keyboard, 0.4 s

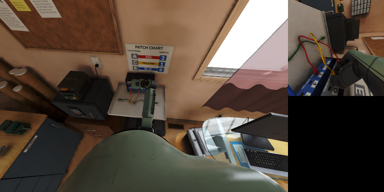R -63 685 635, 4 68 73, -100 1 5, 1, tips 22 41 149, 23 69 151, 8 54 75, -14 51 67. Head -15 54. Camera 826, 0 81 59, 100 0 0

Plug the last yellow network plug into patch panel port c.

> d2 w2 z3 thumb -1 -22 7 index -3 22 8
